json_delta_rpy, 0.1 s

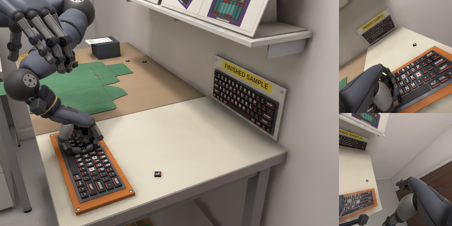R 517 34 313, 0 0 -100, 100 0 0, 96, tips 15 -12 123, 21 106 124, 4 106 125, -13 107 122, -28 104 102. L 472 170 16, 10 -9 -99, -69 -72 0, 4, tips 18 -33 107, 18 -59 109, 7 -45 64, -10 -42 57, -22 -41 52. Base. Camera 891 -382 485, -29 83 -47, 95 32 0

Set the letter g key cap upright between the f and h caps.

{"left": {"position": {"x": -0.2, "y": -0.2, "z": -0.8}, "rotation": {"roll": 0.0, "pitch": 0.0, "yaw": -0.2}, "grip": 0.09, "thumb": {"thumb_x": 0.0, "thumb_y": 1.7, "thumb_z": 0.1}, "index": {"index_x": -0.1, "index_y": -2.0, "index_z": 0.1}}}
